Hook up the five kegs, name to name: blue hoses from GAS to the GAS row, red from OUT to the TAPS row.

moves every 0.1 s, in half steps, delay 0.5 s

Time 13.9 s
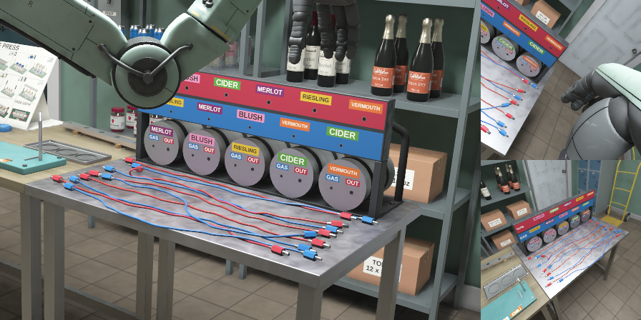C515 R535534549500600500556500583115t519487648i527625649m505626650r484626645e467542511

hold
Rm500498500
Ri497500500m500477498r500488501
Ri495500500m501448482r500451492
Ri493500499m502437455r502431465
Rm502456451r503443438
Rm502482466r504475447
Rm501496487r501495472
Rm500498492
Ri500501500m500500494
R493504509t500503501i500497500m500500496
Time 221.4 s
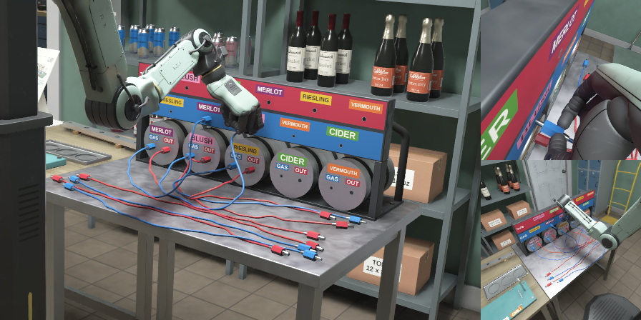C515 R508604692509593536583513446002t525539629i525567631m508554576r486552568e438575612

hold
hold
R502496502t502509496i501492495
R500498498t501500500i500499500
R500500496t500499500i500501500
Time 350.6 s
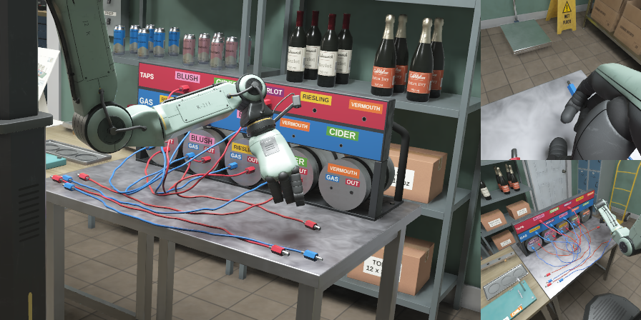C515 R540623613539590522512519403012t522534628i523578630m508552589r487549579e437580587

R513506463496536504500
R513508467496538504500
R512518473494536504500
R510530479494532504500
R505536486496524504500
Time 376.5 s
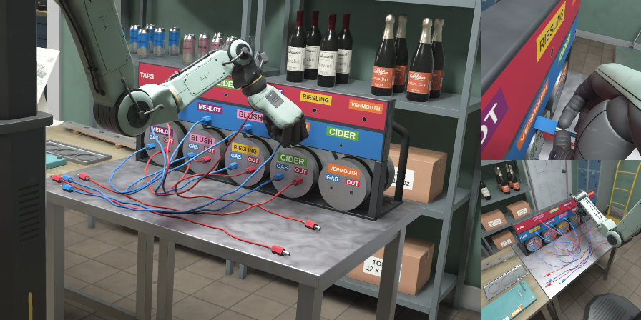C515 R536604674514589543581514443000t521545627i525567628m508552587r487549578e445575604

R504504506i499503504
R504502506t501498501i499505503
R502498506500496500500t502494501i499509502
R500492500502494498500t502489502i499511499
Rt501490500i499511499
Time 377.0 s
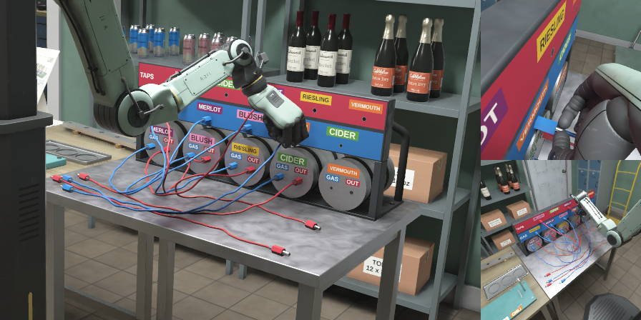C515 R536604674514589543581514443000t522544628i525567629m508552589r487549579e445576604

Rt499496499i500503498
R498500500i500498499
Rt499502499
hold
hold
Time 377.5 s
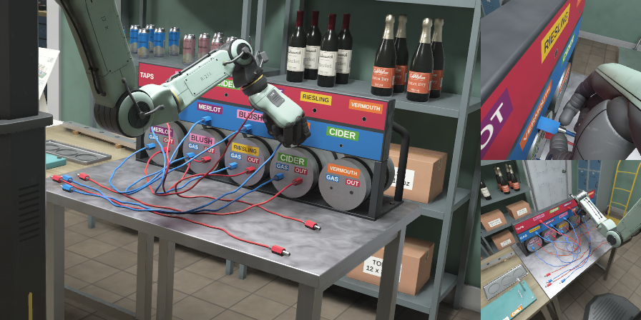C515 R536603675514589544583514446007t524538630i523577633m508552589r487549579e445576603

hold
R498500498
R498500500
hold
hold
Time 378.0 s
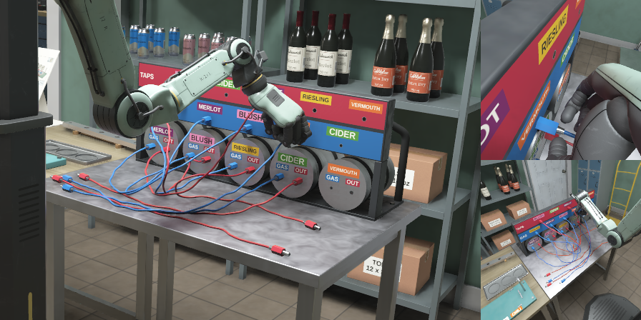C515 R536603675514588545583514446011t523535629i523579631m508552589r487549579e444576603

hold
R497486492t500497500i500502500
R493470481
R484460469498504500500
R475458456498508500500
R471466441498518502500
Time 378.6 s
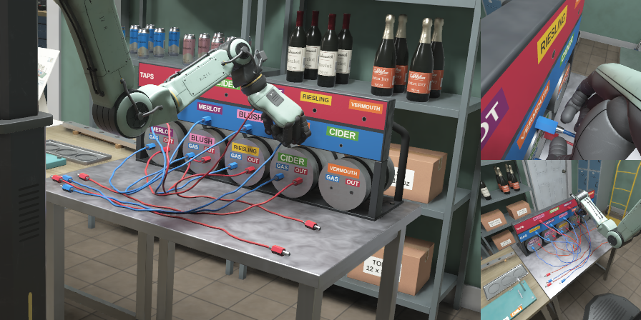C515 R536603675514588545583514446011t523535629i523579631m508552589r487549579e444576602

R473482434496528504500
R496512446496534504500
R523536462496536504500
R533544468496536506500
R532542470496538504500
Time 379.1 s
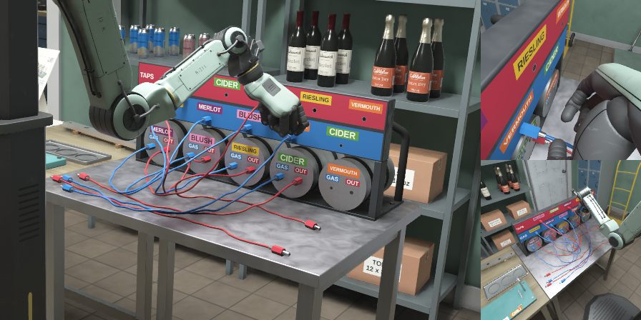C515 R532595668515589544581514443015t522532629i523580631m508552589r487549579e442577600

R529540468496538502500
R525538468498536502500
R522536470498536502500
R522536472498536502500
R522534474498536502500
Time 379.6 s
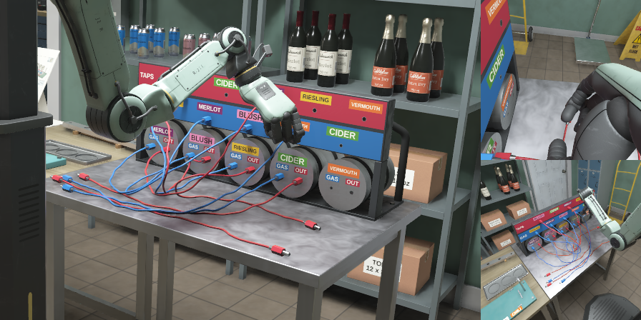C515 R535600653525591534557514419015t523532629i523580631m508552589r487549579e444577600

R518534473498536504500
R516532477500536504500
R518530479500536504500
R516528479500536506500
R516528481500536506500
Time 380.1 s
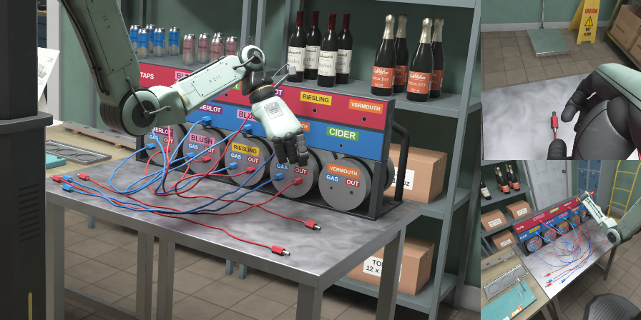C515 R541610645533592523528513405015t523532629i523580631m508552589r487549579e449575603

R515528483502536506500
R513530485502534506500
R511540489502534504500
R509552493502532504500
R504552496502524502500
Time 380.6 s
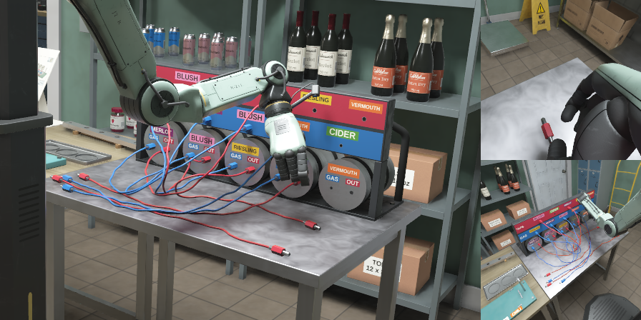C515 R546619638535593510493513401015t523532629i523580631m508552589r487549579e458569609

R500542500502514500500
R498522500502506500500
hold
hold
hold
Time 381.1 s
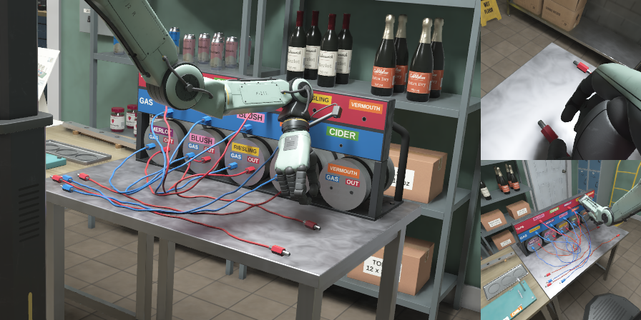C515 R550632633532595498458513410015t523532629i523580631m508552589r487549579e473559615

R502504498502504500500t500502500i500498500
R500508494504508498500i500497499
R501512488506510496500t500501500i500499500
R499516486508512495500
R499522488506510496500
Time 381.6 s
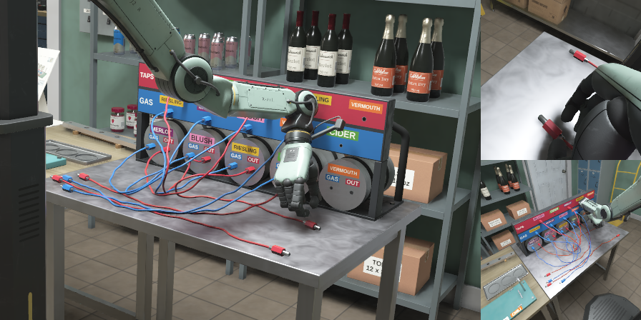C515 R550636633532595498454514412015t523532629i523580631m508552589r487549579e474558615

R498526494502506498500
R500524500
R500520500
R500510500
hold
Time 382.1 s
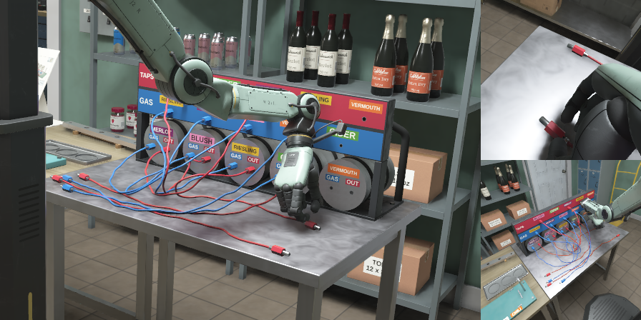C515 R550638631534594500447519417013t523534629i523579631m508552589r487549579e474559613

hold
Rt500501500i500499501
Rt499504500i500496501
hold
Rt500504500i501495500
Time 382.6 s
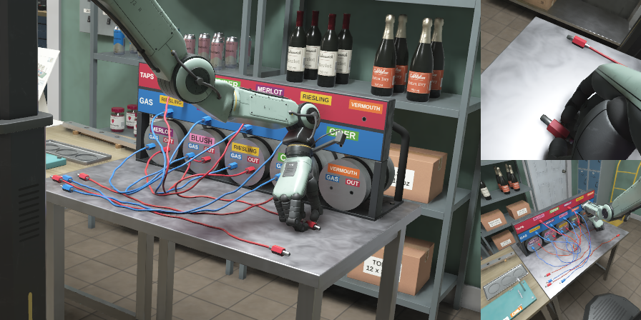C515 R550643630535594499445520419012t523534629i523578630m508552589r487549579e476558614

Ri500495500
Ri500495500
Rt500497500i499500500
Rt501503498i501496498m500500499r500500499
Rt501509495i502492495m500500496r500500496
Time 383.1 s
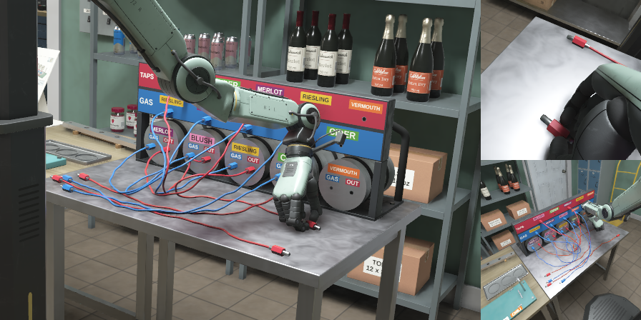C515 R550644630535594499445520419008t522537629i524575630m508552589r487549579e476558614

Rt501514494i502488494
Rt501511495m500500496r500500496
R500492500t502513495i502489495m500500496r500500497
R500482500m500500496r500500497
R500474500t501509496i501492497m500500496r500501497
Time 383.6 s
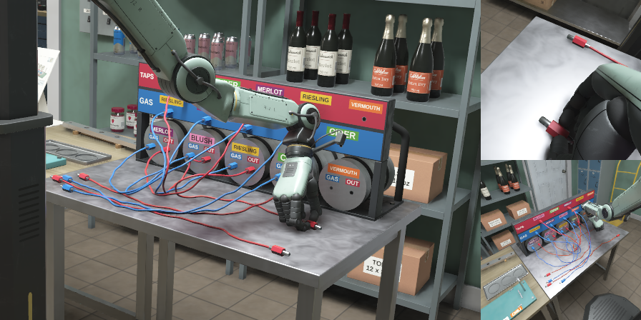C515 R550644630535594499445520419005t522538628i524571630m508552589r487549579e476558614

R500476498t501505498i501496499m500500496r500501497
R500486498m500500496r500501497
Ri501496498r500501497
Rm500501498
Rr500501498
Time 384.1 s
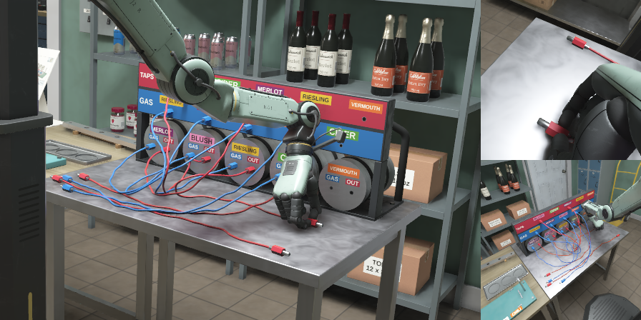C515 R550642631535594500446520419002t522540628i525569629m508552582r487549573e475559613

hold
hold
R498482502500494498500
R498464500500488498500
R496448496500482496500t501506497i501495497m500501499
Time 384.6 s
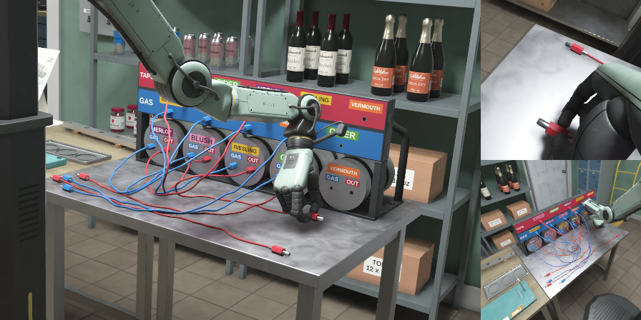C515 R550639630535594500445520419002t522540629i525569630m508553577r487551568e474560612

R495438492500476496500t501508496i501493496
R491438487500472496500t501509495i501492495
R491442481498470496500t502511495i502491495
R490454475496466498500t502512494i502489494
R488466471494466498500t502513494
R486474469494466498500t502515493i502487494
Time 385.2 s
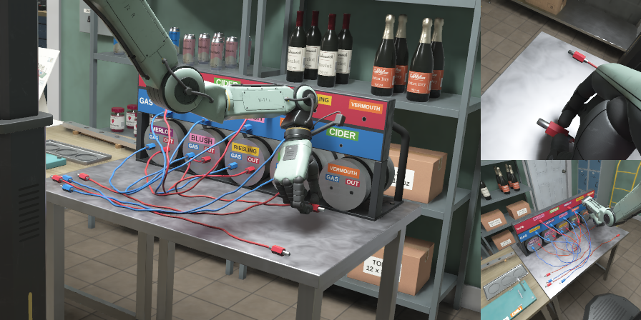C515 R550631630537593503453521414002t522540629i525569630m508554576r487551567e469564610

R487476467494464500500
R486476469494464500500
R486476475494466498500
R487474481496466498500
R489472487496466498500
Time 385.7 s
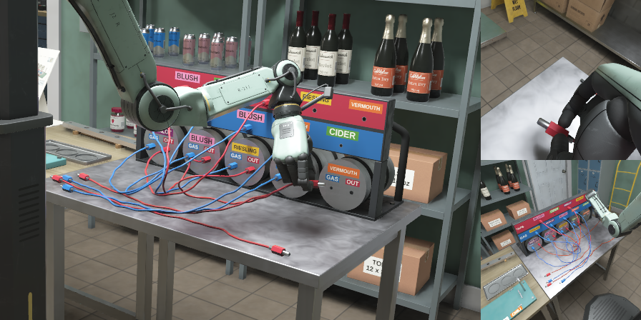C515 R547617625537592513481521404003t522540629i524569630m508554575r487551567e457572601

R488470495496466500500t502514493i502488493
R490466505496466500500t502512494i502489494r500501500
R492460523498466498500t501508496i501493496
R495454544500466498500t501507497i501494497
R497448562500464500500
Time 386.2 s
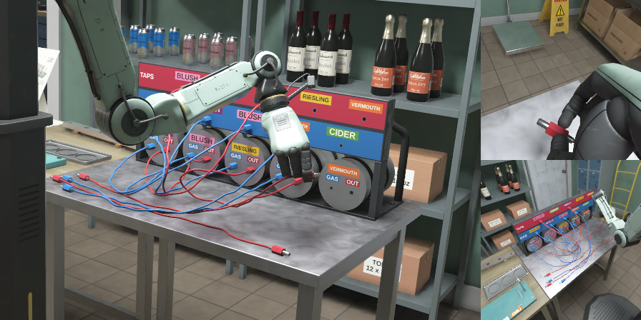C515 R543610618532592521515517403002t522540629i524568631m508554575r487551567e446578593

R498442574500464500500
R500442580500466500500
R499442582502466500500
R501440582502466498500
R506444581504468498500t501508496i501493497
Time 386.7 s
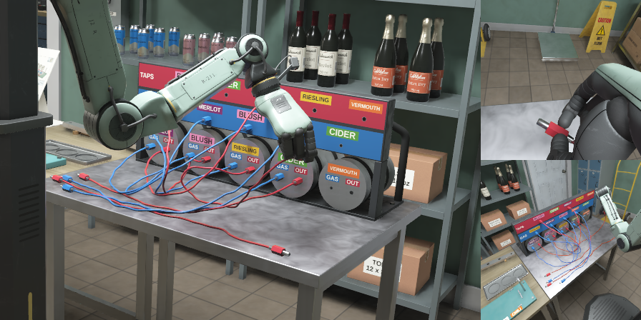C515 R540599623525593528546514413002t522540629i524568631m508554575r487552567e442579590

R514476577504470498500
R522514572504472498500
R522530554502478498500t502510495i502492495
R517530533502486498500t502511495i502490495
R511520515t502513494i502489494
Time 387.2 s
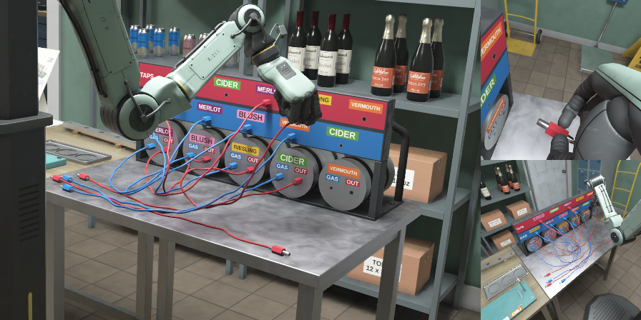C515 R540583645515593535573513433002t522540629i524568631m508554575r487552567e450575599

R504508502502498500500t502514493i502488493
hold
Rt502510495i502492496
Rt501507497i501495497
hold
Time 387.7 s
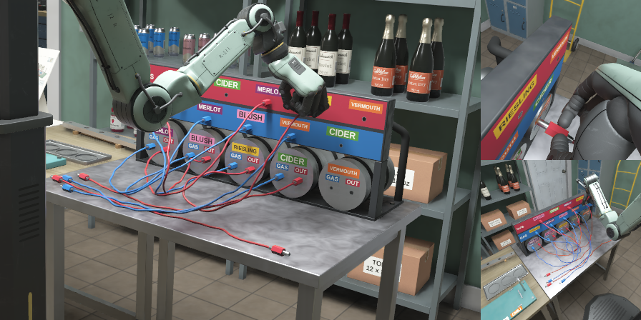C515 R544585662507592539586514452002t522540629i525568631m508554575r487552567e454573604

hold
R502498504496502502500
R505496508494502504500
R507496511492502505500
R507496509492502505500
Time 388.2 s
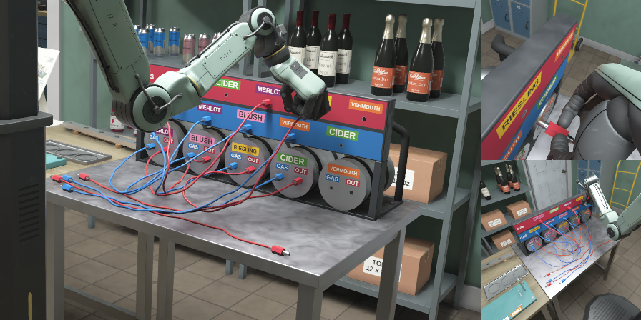C515 R545586663507592540587514452002t522540629i525568631m508554575r487552567e454573604

R505496508494500504500
R507496511496500502500
R507498511
R507500511
R505500510
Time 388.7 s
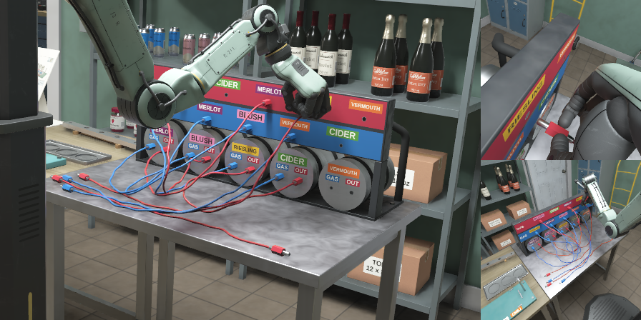C515 R546585664505593536586514451002t522540629i524569631m508554575r487552567e457571607

R505500508
hold
Rt502508496i501494497
Rt502509496i501492496
Rt503510495i502491495
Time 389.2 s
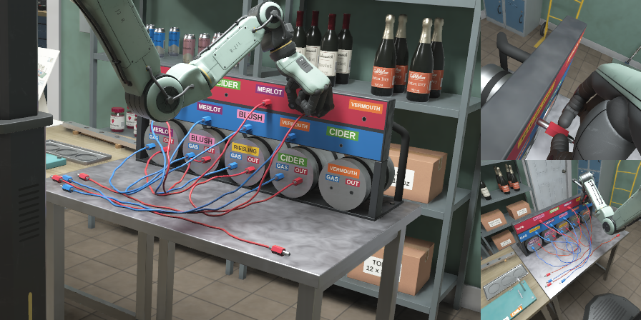C515 R548585667504595532585514450002t522540629i524569631m508554575r487552567e460568611

Rt503513494i502488494
R502498502502502498500t503516492i503486492
R502498504504504498500i503485492
R502496504504504496500t503517491
R502496504504504496500i502485491
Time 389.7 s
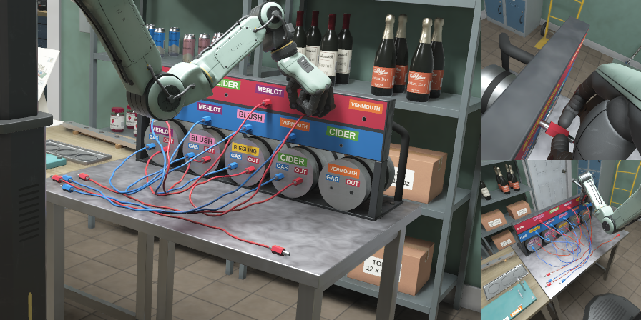C515 R548585667504595532585514450002t522540629i524569631m508554575r487552567e460568611

R502494506506504496500
R502494506506506496500
R504494506506504496500
R506494506506504496500
R507494511506502494500
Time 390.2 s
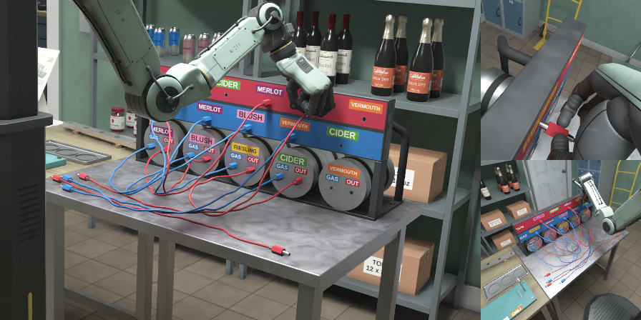C515 R548585668506594535584514448002t522540629i526569631m508554575r487552567e459568611

R507494513
R505494508504502498500
hold
R506494506502500498500
hold
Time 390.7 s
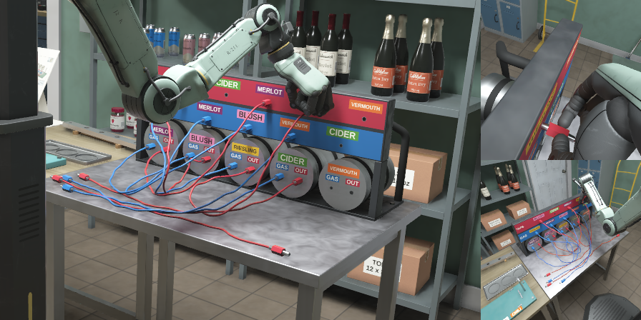C515 R549584669510592539583514446002t521540629i524569631m508554575r487552567e458569610

Rt504512494i502488493
R502498502t502504498i501496498
R500500500t500499500i500501500
R500500498
R498502498t500499500i500501500
R493504491502500498500t500498500i500501500
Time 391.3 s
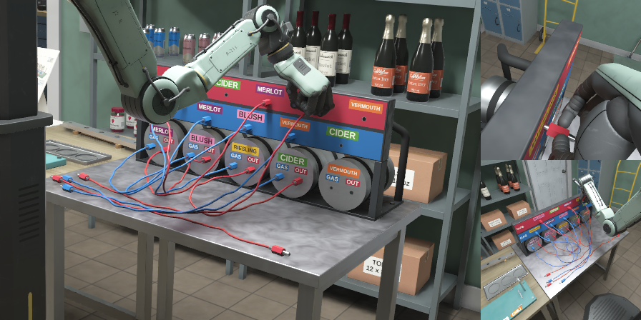C515 R549584669511591540582514445002t521540629i524569631m508554575r487552567e458569610

R487506483504500496500t500496500i500503500
R484506479506502496500t500493500i499509499m500499504r500498503
R485506483506502496500t501494500i499509499m500498508r500497507
R491502491t501498500i499505499m500498509r500497508
Rt501502500m500499508r500499507
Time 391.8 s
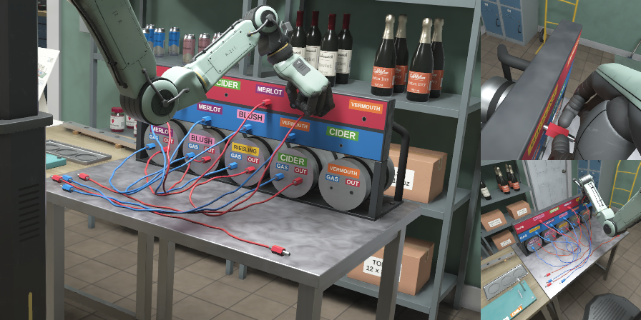C515 R549584669512590541583514445004t521539629i524570632m508554575r487552567e457570609

Ri500499500m500500506r500500505
Rm500501504r500500504
Rt500504500i500495500
Rm500500501
Rt500503500i500495500
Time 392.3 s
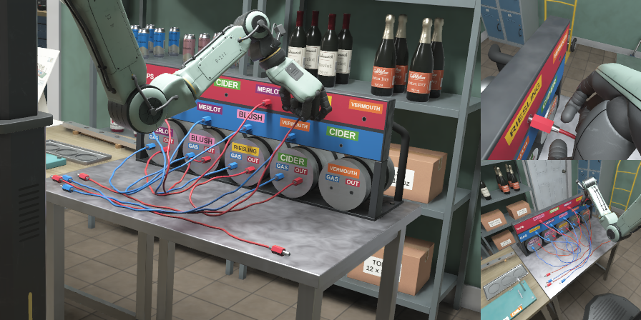C515 R545585665515588545583514445014t522533629i523579630m508552584r487549575e452573604

Rt500502500i500495500
Rt500502500i500495500
Rt500502500i501495500
Rt500502500i501495500
Rt500504500i501495500
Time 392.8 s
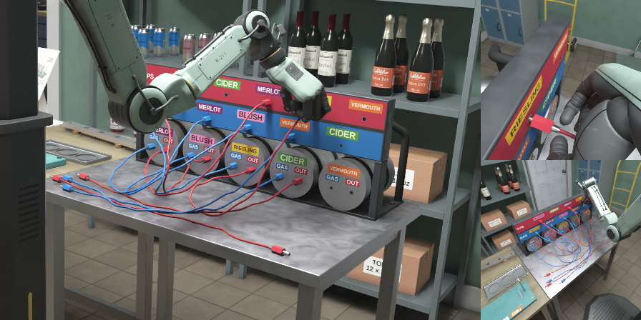C515 R545585665515588545583514445007t522538629i524575630m508552589r487549580e452573604

Rt500504500i500495500
Rt500505500i499500500
Rt500505500i500502500
Rt500505499
Rt501503497i501494497m500500499r500500499
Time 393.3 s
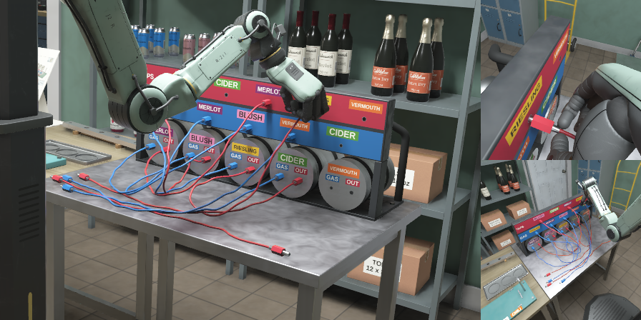C515 R545585665515588545583514445000t522541629i525567631m508552589r487549580e452573604

Rm500500497r500500497
R506500506i501494498m500500496r500500496
R507498513m500500496r500500496
R509496519m500500497
R512496523t502505498i501495498m500500497r500501498
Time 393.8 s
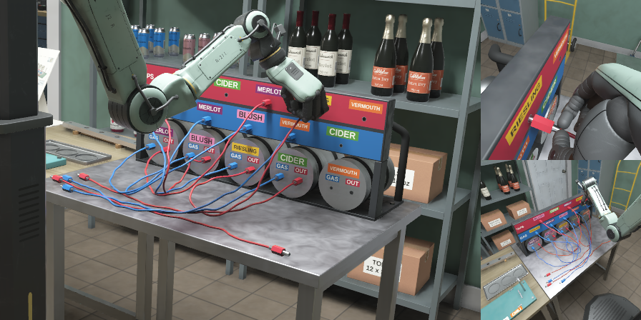C515 R545585665515588545583514445000t522546629i525568631m508552589r487549580e452573604

R516496527r500501498
R518494531t503506498i501494497
R515496533
R519494540t503507498i501493497
R522494546m500500499
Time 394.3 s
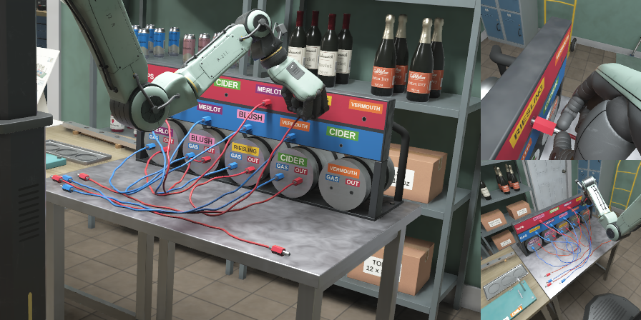C515 R546585666515588544582514445000t520544628i525565631m508552584r487549575e453573605

R526492550t503507497i501492496
R528492552
R528492550t504508497i502491496r500500499
R525492544t503503499i501496498m500500501r500500501
R519492534t503495501i500505500m500500503r500499504
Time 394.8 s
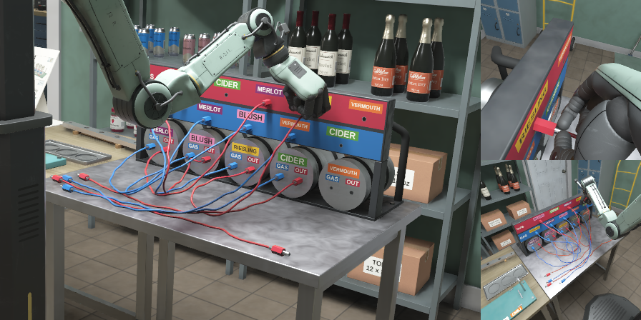C515 R547585667515589544582514444000t520545628i525565630m508552582r487550573e455571607

R512492525t502490501i498511500r500499506
R507494515t502489501i499511501m500500503r500499505
R504498504t500493501i498510502m500500503
R502500494m500500505
R497502486i500501500r500500501
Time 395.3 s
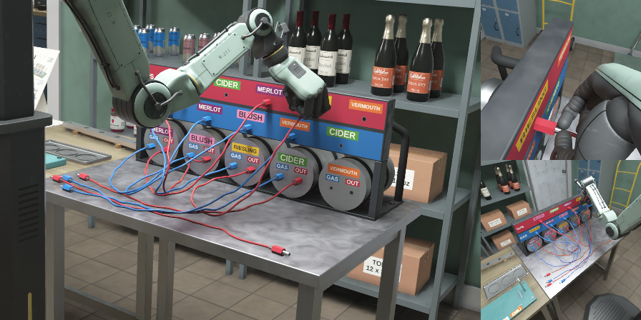C515 R547585667515588544581514444000t520546627i525567630m508552582r487550573e455571607

Ri500498500
hold
hold
hold
hold
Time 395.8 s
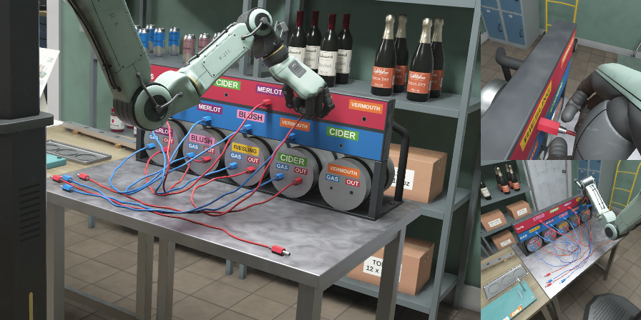C515 R547584668515588545583514445012t522535629i523580631m508552589r487548579e454572606

R500500502
hold
hold
hold
R496486494
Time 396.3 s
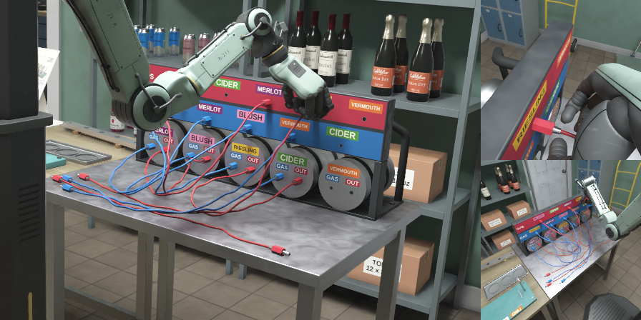C515 R547584666515588545583514445012t522534629i523578630m508552590r487548580e454572605

R491470481
R481458466500498500500
R465458457500496500500
R439474459500490498500
R414494471498482500500
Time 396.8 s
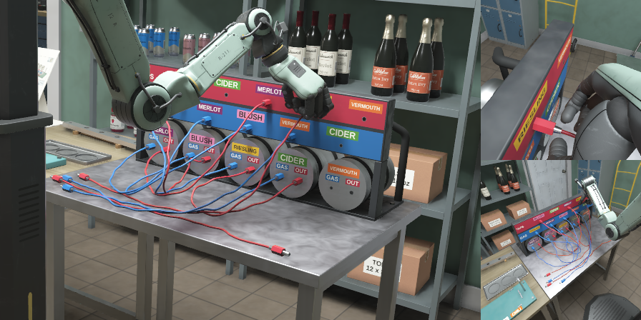C515 R547584666515588545583514445012t522534629i523578630m508552590r487548580e454572605

R402512494494474502500
R400526518492468499500
R401536530492466499500
R401536528492466501500
R402536524492466501500
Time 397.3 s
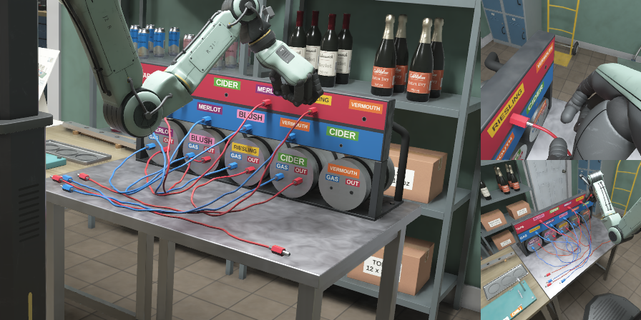C515 R536575657513588545586513450012t522534629i523578630m508552590r487548580e450575601

R402536524494468502500
R402536524494468502500
R402538522494468502500
R402540522494470502500
R400542520494470502500
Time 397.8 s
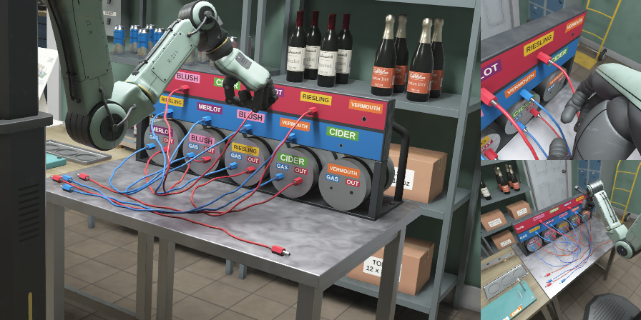C515 R508583662501591541597509477012t522534629i523578630m508552590r487548580e433580591

R400542518496470502500
R400542516496470502500
R401542512496472500500
R401542510494472500500
R399542506494470500500
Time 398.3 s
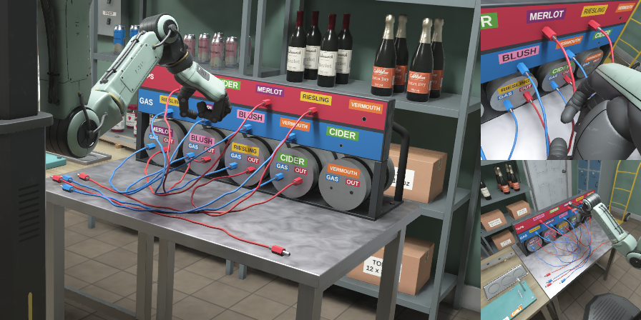C515 R480593668490594533600509505012t522534629i523578630m508552590r487548580e422582579

R399540504494470500500
R400540500494470500500
R398540496494470498500
R396538494494470496500
R396540490494468496500
